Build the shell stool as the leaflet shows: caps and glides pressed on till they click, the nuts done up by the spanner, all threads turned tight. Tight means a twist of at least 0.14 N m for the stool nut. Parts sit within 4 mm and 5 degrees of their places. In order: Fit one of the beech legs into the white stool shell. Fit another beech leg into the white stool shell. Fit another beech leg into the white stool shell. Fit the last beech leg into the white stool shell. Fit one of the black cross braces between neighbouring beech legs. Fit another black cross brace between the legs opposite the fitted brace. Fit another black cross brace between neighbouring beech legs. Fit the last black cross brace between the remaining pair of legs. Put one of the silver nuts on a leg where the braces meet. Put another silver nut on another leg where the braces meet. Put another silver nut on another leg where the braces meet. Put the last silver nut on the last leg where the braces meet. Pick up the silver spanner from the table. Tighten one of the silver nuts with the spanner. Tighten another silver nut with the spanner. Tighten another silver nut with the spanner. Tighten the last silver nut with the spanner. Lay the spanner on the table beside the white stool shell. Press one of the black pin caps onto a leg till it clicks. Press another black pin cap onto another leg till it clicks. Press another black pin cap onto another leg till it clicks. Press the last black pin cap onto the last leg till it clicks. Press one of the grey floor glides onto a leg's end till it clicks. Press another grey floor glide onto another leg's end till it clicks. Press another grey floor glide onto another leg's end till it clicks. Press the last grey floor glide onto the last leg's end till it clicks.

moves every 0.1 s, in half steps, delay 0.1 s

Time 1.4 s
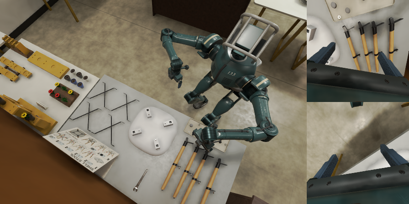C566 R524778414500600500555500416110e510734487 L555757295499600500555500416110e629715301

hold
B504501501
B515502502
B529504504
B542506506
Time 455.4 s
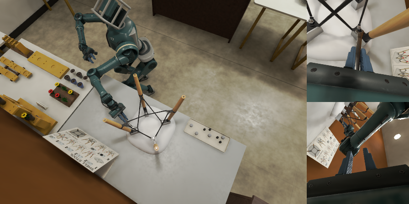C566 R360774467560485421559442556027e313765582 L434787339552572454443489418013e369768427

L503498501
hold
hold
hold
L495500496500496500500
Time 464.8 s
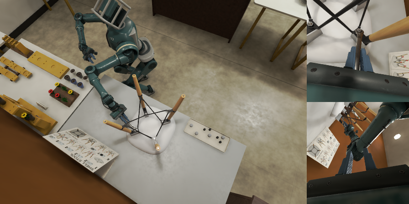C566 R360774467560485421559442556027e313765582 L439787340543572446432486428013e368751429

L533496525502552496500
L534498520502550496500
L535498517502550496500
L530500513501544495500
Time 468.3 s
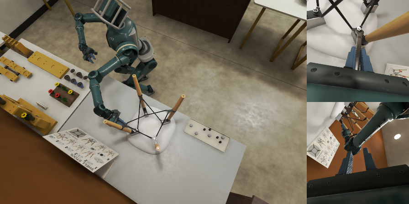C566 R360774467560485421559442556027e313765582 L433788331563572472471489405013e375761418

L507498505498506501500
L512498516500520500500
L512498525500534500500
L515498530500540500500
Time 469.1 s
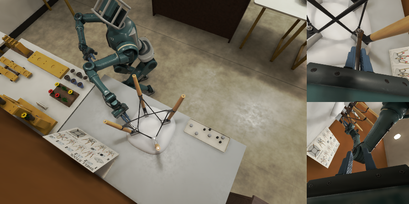C566 R360774467560485421559442556027e313765582 L440787341539572443427487433013e369743429

L530500524502548496500e521468484
L533500521502548496500e527480471
L532500516502546496500
L529500514502542496500
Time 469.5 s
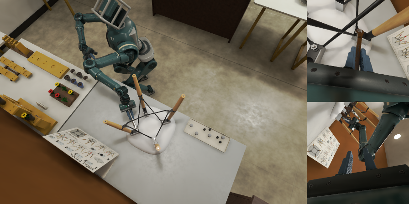C566 R360774467560485421559442556027e313765582 L446788345515572432407487466013e375736423

L514500513502524496500
L495500512501500497500
L474498503501472497500
L461498492502452499500
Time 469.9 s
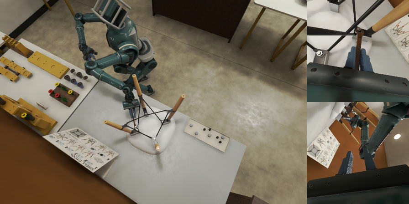C566 R360774467560485421559442556027e313765582 L445788347515572433406488467013e374736424

L463496484501448502500
L465498479498448501500
L467502475498448501500
L469504470498446501500e490584487
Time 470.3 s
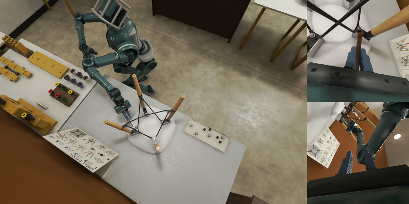C566 R360774467560485421559442556027e313765582 L438787342540572444426489434013e367745431

L475506464500446500500
L486504476500464500500
hold
hold
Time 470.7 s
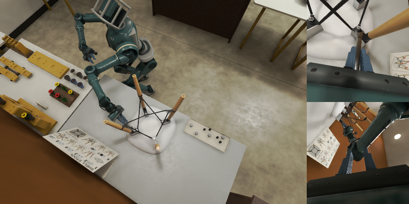C566 R360774467560485421559442556027e313765582 L435787337553572456446489417013e368756427

L501500502
hold
L500500500500498500500
hold
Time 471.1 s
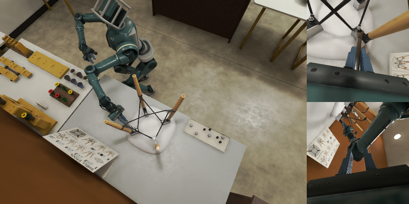C566 R360774467560485421559442556027e313765582 L435788337553572456446489417013e368756427

L498502497497496499500
L498500492497494499500
L495500487500486500500
L495498484500478500500
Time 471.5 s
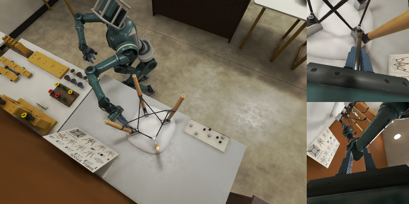C566 R360774467560485421559442556027e313765582 L434788336556572459452488413013e369758425

L495500480500474500500
L496500481500476500500
L502500487500484500500
L507500496
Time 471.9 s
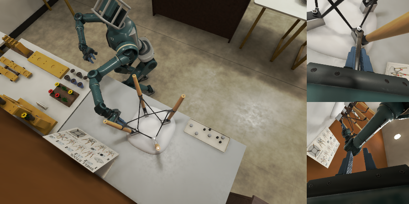C566 R360774467560485421559442556027e313765582 L433788332562572470467489406013e374761419

L510498506498506501500
L511498515498518501500
L511498524500532500500
L514498529502540499500
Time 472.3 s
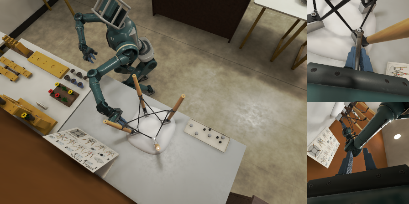C566 R360774467560485421559442556027e313765582 L436788335557572460454487412013e370758424

L520498530502544499500
L524498530502546499500
L525498527501546497500
L527498524502546496500
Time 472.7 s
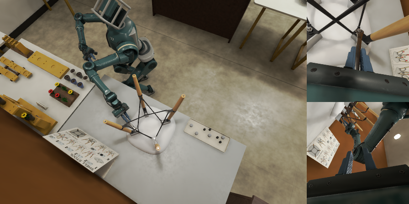C566 R360774467560485421559442556027e313765582 L440788341538572442426486434013e369743429

L531498522502546496500
L532498519502546496500
L530500515501544495500
L527502515500540496500
